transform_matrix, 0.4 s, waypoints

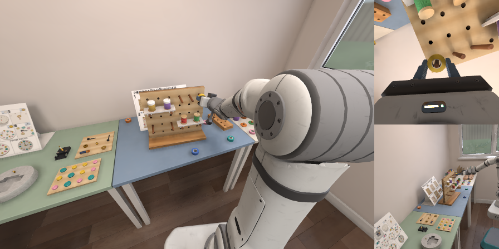R 652 0 307, 95 23 -22, -17 95 26, 45. Base. Head -5 37. Camera 10 143 614, 80 -7 -60, -9 -100 0
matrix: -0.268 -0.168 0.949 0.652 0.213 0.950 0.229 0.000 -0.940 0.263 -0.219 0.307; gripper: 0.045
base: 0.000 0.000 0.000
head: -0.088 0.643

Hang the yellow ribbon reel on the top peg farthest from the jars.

matrix: -0.267 -0.168 0.949 0.664 0.213 0.950 0.229 0.002 -0.940 0.264 -0.218 0.304; gripper: 0.035
